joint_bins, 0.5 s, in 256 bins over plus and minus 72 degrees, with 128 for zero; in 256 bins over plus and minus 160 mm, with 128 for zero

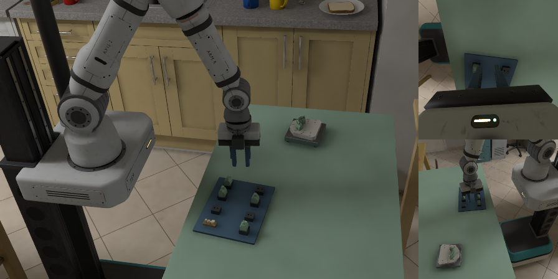R joints -10 28 129 1 22 -86, 457 71 88, 1 1 -100, 100 8 1, 26. Torso joints 580. Base. Camera 657 -979 968, -21 77 -60, 98 21 -8

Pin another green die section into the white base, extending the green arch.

143 127 141 127 115 133 61 128 128 128 128
